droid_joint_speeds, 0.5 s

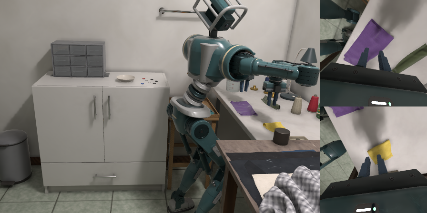R joints 92 65 -98 138 85 -85 1, 304 -221 891, 1 0 -100, 95 -30 1, 20. L joints 90 35 -100 120 -94 81 3, 358 98 869, 0 0 -100, 99 13 0, 29. Torso joints 349. Base. Camera -842 -1400 1416, 36 87 -35, 93 -37 4

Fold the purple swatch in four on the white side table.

[0.00, 0.00, 0.00, 0.00, 0.00, 0.00, 0.00, 0.81, -0.06, -0.18, 0.02, -0.02, -0.05, 0.01, 0.70, 0.69, 0.000, 0.000, 0.000, 0.000]
